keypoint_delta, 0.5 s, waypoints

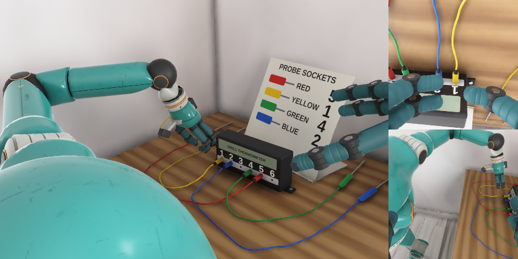R 148 191 409, -71 42 57, 57 -13 81, 126, tips 0 -75 146, 12 74 147, -12 74 147. L -10 443 882, 34 91 23, -67 6 74, 20, tips 0 20 130, 12 -18 130, -12 -18 130. Camera 545, -3 41 91, 100 6 0

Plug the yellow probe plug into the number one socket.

R500500500499500500499500500 L479485443507455571506469583t500501500i500500500m500500500
